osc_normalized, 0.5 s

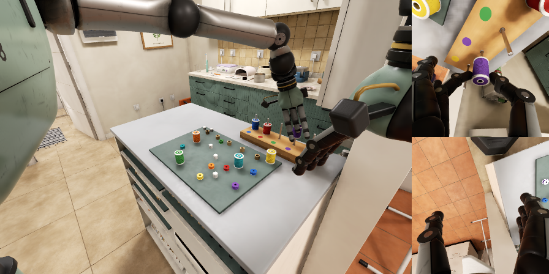R 446 -191 244, 0 0 -100, 0 100 0, 126, tips 0 -75 145, 23 74 147, 0 74 147, -23 74 147. L 757 145 112, 24 -26 -93, 71 71 -2, 26, tips 0 23 144, 23 -77 145, 0 -21 146, -23 -78 145. Base. Camera 211 -253 422, 36 79 -49, 90 -44 -5

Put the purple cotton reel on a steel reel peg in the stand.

[0.001, -0.002, -0.001, 0.000, 0.000, 0.000, -1.00, 0.000, 0.000, 0.000, 0.000, 0.000, 0.000, 0.000, 0.000, 0.000, 0.000, 0.000, 0.000, -0.002, 0.004, -0.207, 0.000, 0.000, 0.000, 0.82, 0.000, 0.000, 0.000, 0.000, 0.000, 0.000, 0.000, 0.000, 0.000, 0.000, 0.000, 0.000, 0.000, 0.000, 0.000]
